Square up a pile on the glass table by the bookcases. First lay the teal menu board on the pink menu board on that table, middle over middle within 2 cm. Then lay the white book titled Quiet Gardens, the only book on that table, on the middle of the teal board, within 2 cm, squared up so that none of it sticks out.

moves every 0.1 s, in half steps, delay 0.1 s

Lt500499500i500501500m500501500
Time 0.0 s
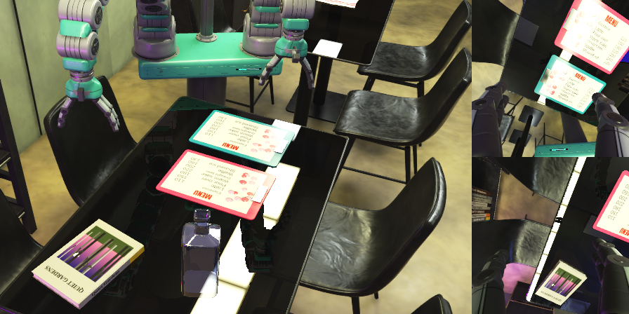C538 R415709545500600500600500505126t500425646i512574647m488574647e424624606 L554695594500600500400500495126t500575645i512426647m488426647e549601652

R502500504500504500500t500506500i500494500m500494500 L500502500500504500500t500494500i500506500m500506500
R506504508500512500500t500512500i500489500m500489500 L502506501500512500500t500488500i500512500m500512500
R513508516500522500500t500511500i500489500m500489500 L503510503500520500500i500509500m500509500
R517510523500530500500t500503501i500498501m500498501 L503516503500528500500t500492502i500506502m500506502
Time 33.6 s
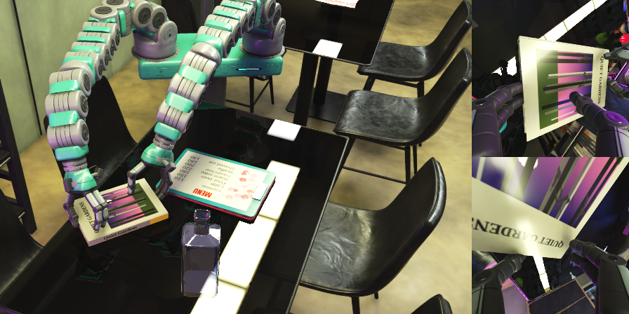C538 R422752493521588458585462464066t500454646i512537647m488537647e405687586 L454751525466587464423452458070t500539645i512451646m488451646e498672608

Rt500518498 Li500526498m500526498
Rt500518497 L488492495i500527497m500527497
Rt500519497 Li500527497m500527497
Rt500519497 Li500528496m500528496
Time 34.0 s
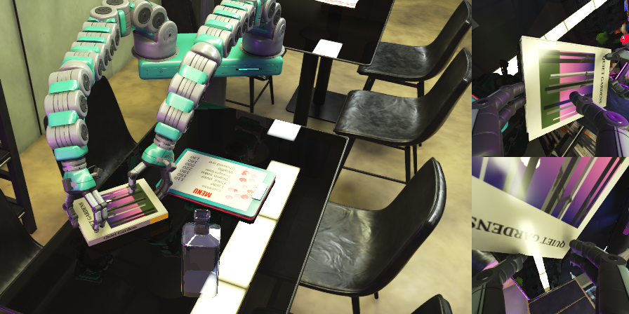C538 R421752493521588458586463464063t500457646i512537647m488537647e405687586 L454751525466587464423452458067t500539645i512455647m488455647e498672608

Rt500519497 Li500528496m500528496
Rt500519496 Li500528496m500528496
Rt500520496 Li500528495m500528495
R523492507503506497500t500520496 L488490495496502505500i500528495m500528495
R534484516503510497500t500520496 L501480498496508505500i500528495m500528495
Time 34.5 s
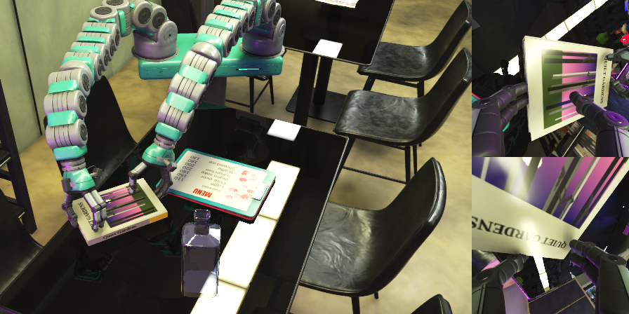C538 R421752493520588457586463464061t500459646i512537647m488537647e404687586 L455751525466587464423453458062t500539645i512459646m488459647e498672608

R545476528503516497500t500521496e525440526 L520472504496514505500i500528495m500528495
R555478544503520497500e534436540 L536472510496520505500i500528495m500528495
R564482555504524495500 L545476515498522506500i500528495m500528494
R568488558504528495500 L549478516498524506500
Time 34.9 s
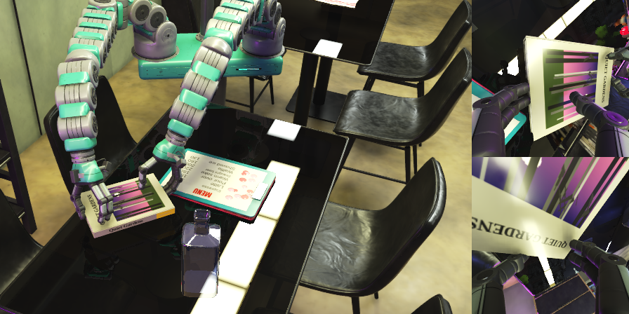C538 R425748497517588456583463458061t500459646i512538647m488537647e407679590 L461748527464587466420453464060t500539645i512461646m488461647e504666608

R571488561501528496500t500521496 L550484519499526504500
R572492564504530495500 L551484517497528503500
R569496561504530495500t500522495 L548484515496526505500
R568496556504526495500 L541488514498524506500
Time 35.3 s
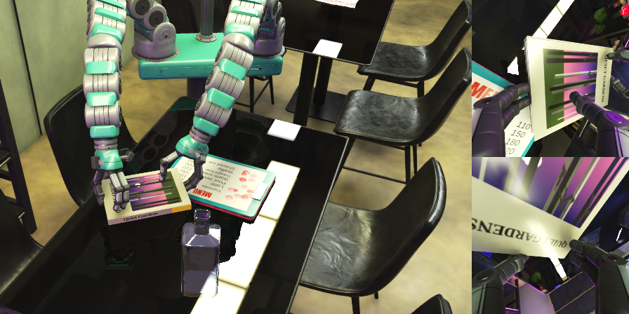C538 R436746509509588453573463443060t500460646i512538647m488537647e420666600 L478745532458587474414453480059t500539645i512462646m488463646e518661608

R562498550503524497500e597462538 L532494514499524504500
R563496549503524497500e610458534 L531496516499522504500
R567496554501526496500e629456537 L537494516499524504500m500525495
R576492562501530496500e644458544 L546494521499528504500i500525495
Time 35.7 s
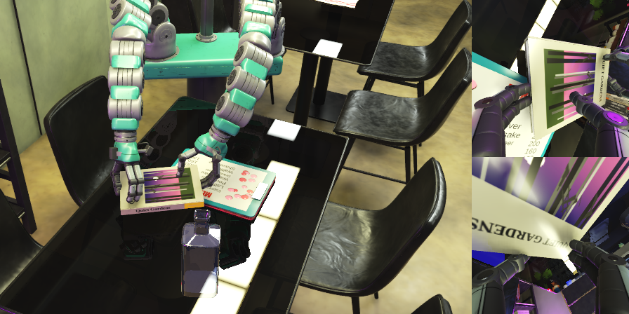C538 R444747519502588453564463433059t500461645i512538647m488537647e437659608 L489744536454587480412452493058t500539645i512463646m488463646e528659607

R585490570501534496500e650464552 L553496524500530506500
R593490576500536497500e649470559 L557498525500532506500i500523495m500523495
R597496580501536498500e641480563 L560500528500536506500i500523496
R599496582501536498500t500520496e627484564 L559500527499536504500i500522496m500522495e543524492
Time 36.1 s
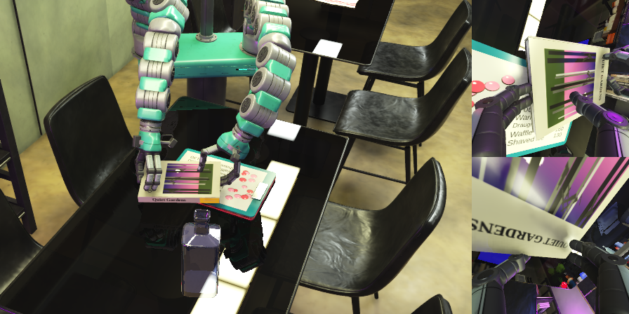C538 R456747533492588453549462422058t500462645i512538647m488537647e464653618 L504744541451587490413452510057t500539645i512465646m488465646e540659607

R597500577501536496500e611488561 L556504527502534504500
R591502572501536496500e595492555 L548508527502532504500m500521496
R586504563501532496500e580496548 L540508524500528506500i500521496
R572506548500526497500t500518497e561502539 L526512522502524504500i500520497m500520496
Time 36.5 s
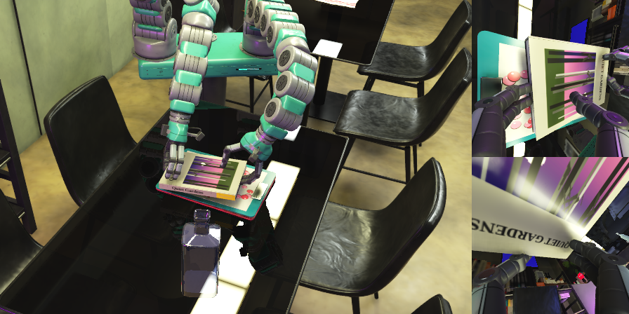C538 R469748547484588456533463413057t500463645i512538647m488537647e486651630 L518745545450587499416452527057t500539645i512465646m488465646e550663605

R561508533500518497500t500517497e545504528 L514516517502518504500
R545510518498512496500e528506513 L500518513502512504500m500519497
R536510507498508496500t500516497e517506504 L492518509502508504500i500519497
R528504501 L485510505m500518497
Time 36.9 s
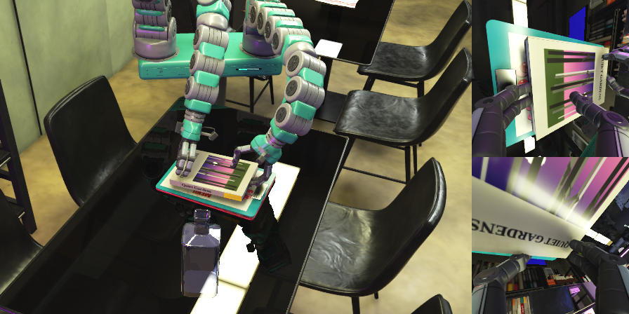C538 R478752556478588458523463410057t500463646i512538647m488537647e496652636 L526748548451587506420452537058t500539645i512464646m488464647e554667604

R523498498t500516496
Rt500516496 Li500519497
Lm500518497
Rt500516496 L480500504
R520498498t500516496 L480508504i500518497m500517497
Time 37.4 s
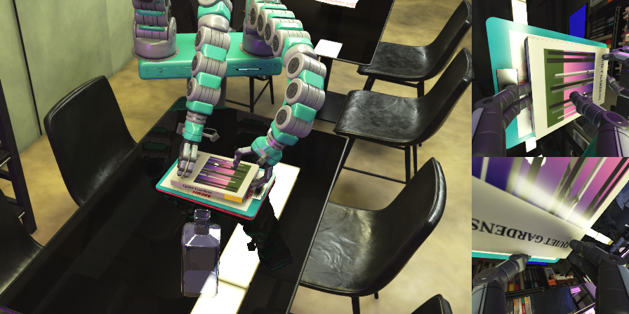C538 R478753556478588458522463410058t500462646i512538647m488537647e496653636 L526749548451587506420452537058t500539645i512464647m488464647e554668604

R519502503 L482514503
R519504503t500515497e505494497 L483514504
R514502502t500512497i500503500m500503500e504490493 L486510501t500503500i500515498m500514497
R507500504t500506499i500508500m500509500e502488494 L493506499t500508500i500508499m500508498
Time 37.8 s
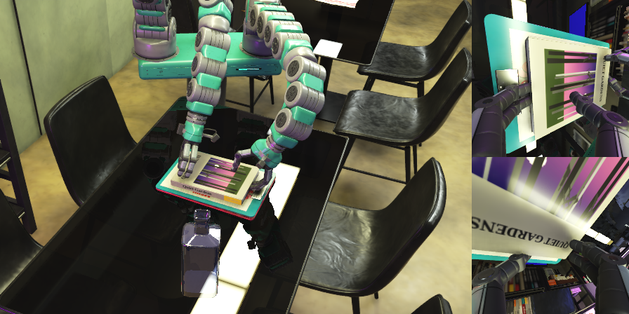C538 R479754557478588458522462410058t500462645i512538647m488537647e497653636 L526752548451587506420452537058t500539645i512463647m488463647e554670603

R499496507t500497500i500513500m500514500e498484496 L503502497t500514500i500500501m500499500
R482494511500504497500t500492500i500512499m500512499e491478495 L521498491t500512500i500495501m500494501
R466490515t500489500e483472496 L539490486i500491501m500490501e535520490
R460478519t500488501i500504500m500504500 L546476484i500487500m500486501e545508491
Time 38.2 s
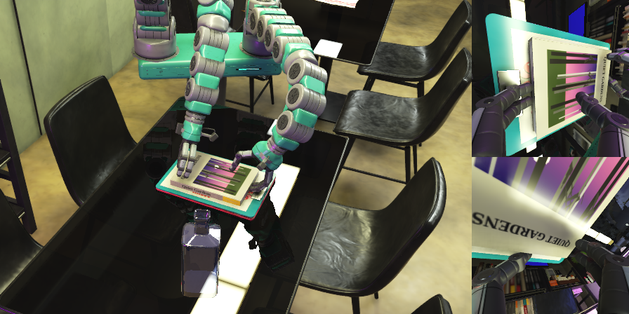C538 R477754559479588458521462410071t500461645i512549647m488549647e496650634 L528752547450586507421451538069t500551646i512464647m488466646e555673602

R467456517t500490500i500502500 L543458484i500485499m500483500e549492495
R469428515t500493500 L532428490m500488500e547466501
R473410519 L526412501e539448510
R478416532 L514418520499500502500i500498500
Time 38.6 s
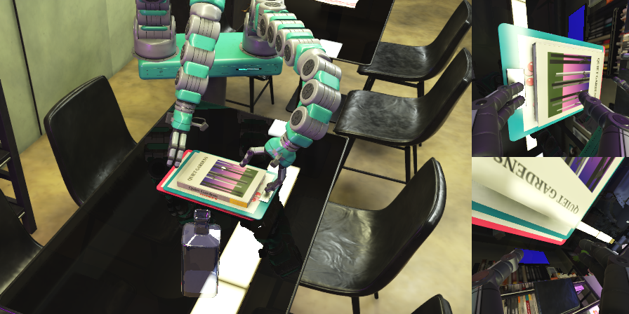C538 R469746563479588458520462410088t500448645i512553647m488553647e492640636 L536744545450586507422451538086t500553646i512449647m488450647e565672601

R481436547 L504440538
R483452551 L498454546
R484468549 L498468543
R490482536 L497480531
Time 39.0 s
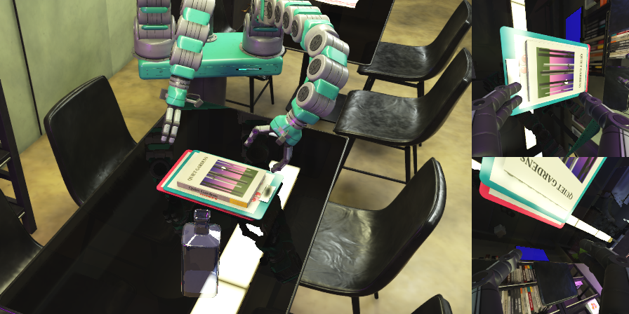C538 R465732570479588458520462410089t500447645i512553647m488553647e488627646 L537731550449586506422451538089t500553646i512447647m488447647e567655607

R496490517 L499494517
hold
hold
hold
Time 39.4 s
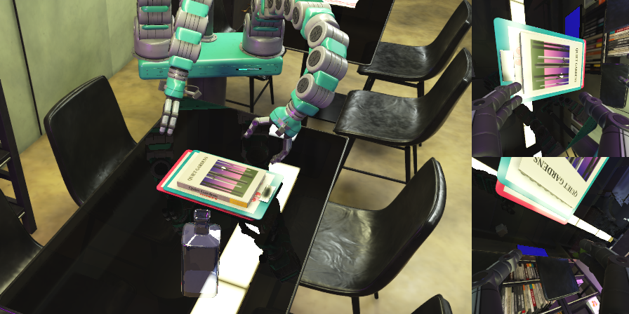C538 R464728576479588458520462410089t500447645i512553647m488553647e488624651 L537727555449586507422450538089t500553646i512447647m488447647e567649611

L507510485
L515522470
L521536460
L522548459e524580465
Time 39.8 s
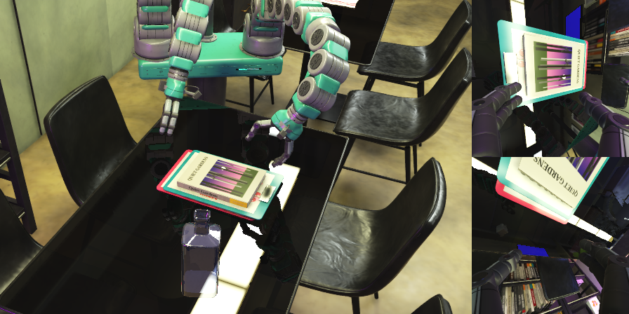C538 R464728576478588458520462410089t500447645i512553647m488553647e488624651 L539729552449586507422450538089t500553646i512447647m488447647e568653608

L520550462e526584470
L516550472e522578477
L511548478e517570483
L511546481
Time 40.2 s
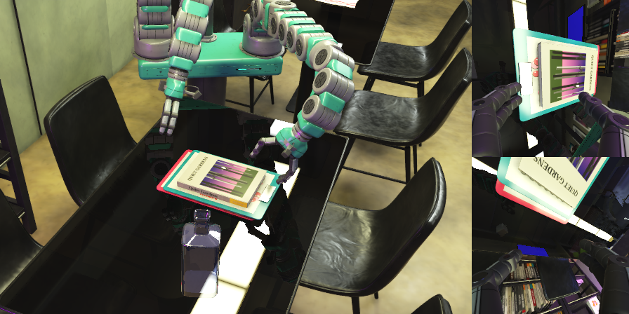C538 R463728576478588458520462410089t500447645i512553647m488553647e488624651 L542739545449586507422451538089t500553646i512447647m488447647e572671601

R500500500 L507548482
L502550488
L495548496
L487528500
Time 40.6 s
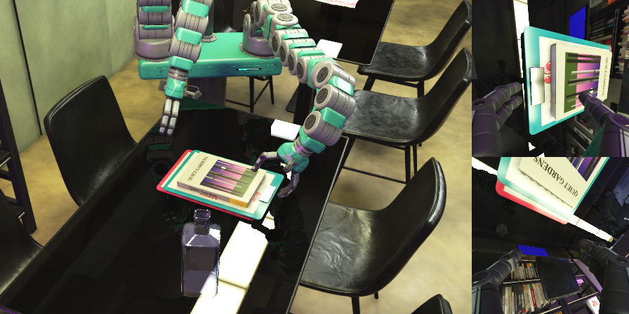C538 R464728576478588458520462410089t500447645i512553647m488553647e488624651 L544750542449586507422450538089t500553646i512447647m488447647e574686599

L478512505
L475502508
L475500510
L477500509
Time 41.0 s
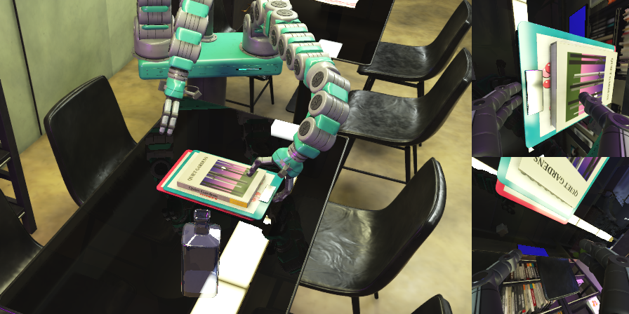C538 R463728576478588458520462410089t500447645i512553647m488553647e488624651 L540753542449586507422450538089t500553646i512447647m488447647e572682599

L477500512
L478500510m500501500
hold
L504494498
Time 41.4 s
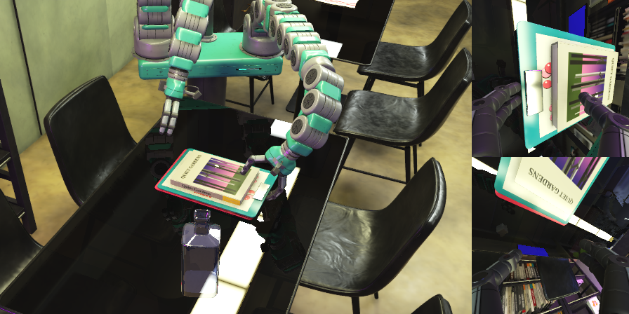C538 R463728576478588458520462410089t500447645i512553647m488553647e488624651 L535753544449586507422450538089t500553646i512447647m488446647e568676600

L520482496
L526462501
L522442514e523454517
L514424530e518418528
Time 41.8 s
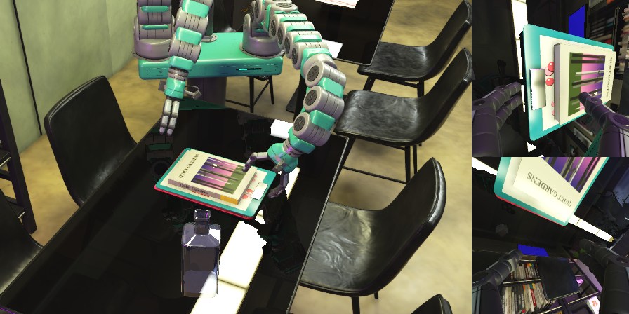C538 R463728576478588458520462410089t500447645i512553647m488553647e488624651 L538750544449586507422450538089t500553646i512447647m488447647e570674601

L502420544
L495428546
L493444542
L494460532
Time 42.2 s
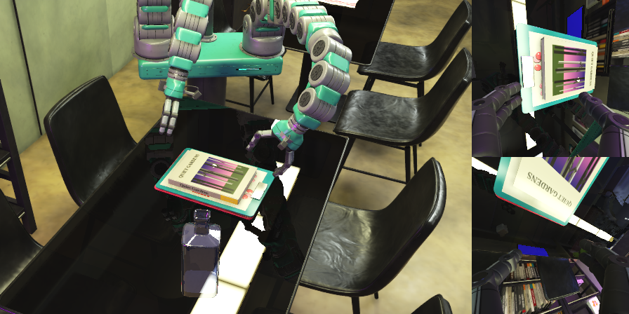C538 R463728576478588458520462409089t500447645i512553647m488553647e488624651 L539736551449586506422451538089t500553646i512447647m488447647e571655608

L494476519
L497490510
hold
hold
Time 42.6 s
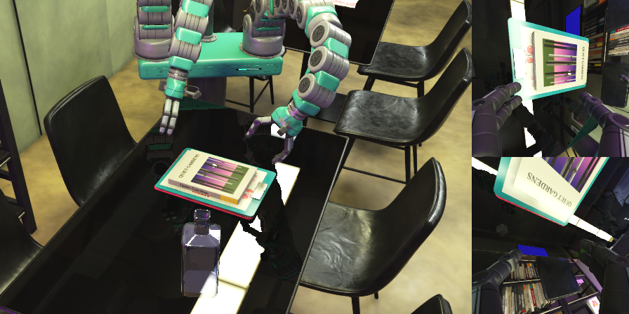C538 R463728576478588458520462410089t500447645i512553647m488553647e488624651 L538728557449586507422451538089t500553646i512447647m488447647e570647612

hold
hold
hold
hold
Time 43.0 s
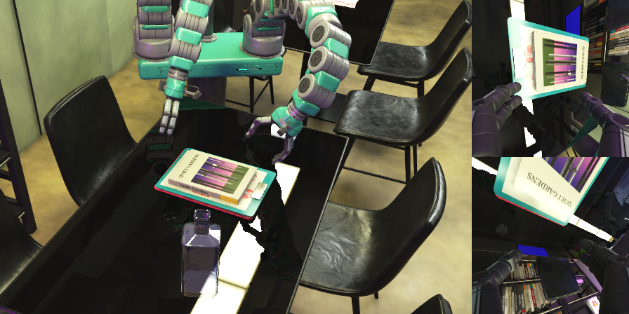C538 R463728576478588458520462410089t500447645i512553647m488553647e488624651 L538728557449586507422450538089t500553646i512447647m488447647e570648612

hold
hold
hold
hold
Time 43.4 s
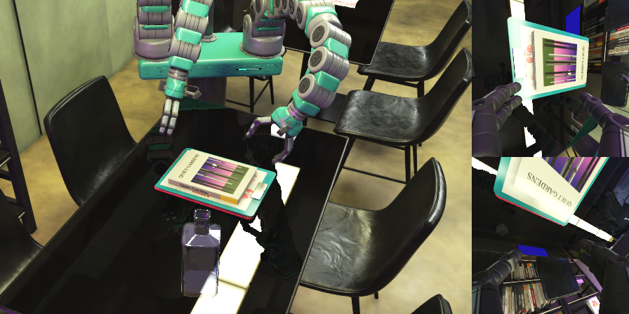C538 R463728576478588458520462410089t500447645i512553647m488553647e488624651 L538728557449586507422450538089t500553646i512447647m488447647e570648612

hold
hold
hold
hold
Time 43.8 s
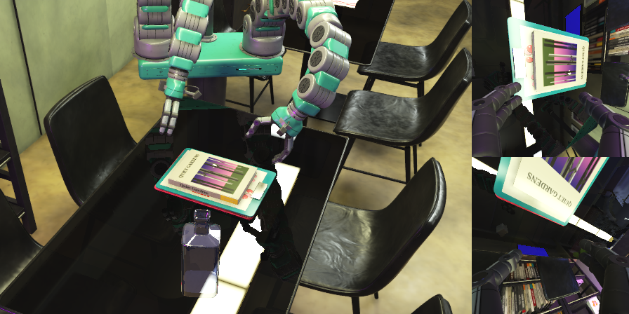C538 R463728576478588458520462410089t500447645i512553647m488553647e488624651 L538728557449586507422450538089t500553646i512447647m488447647e570648612

done
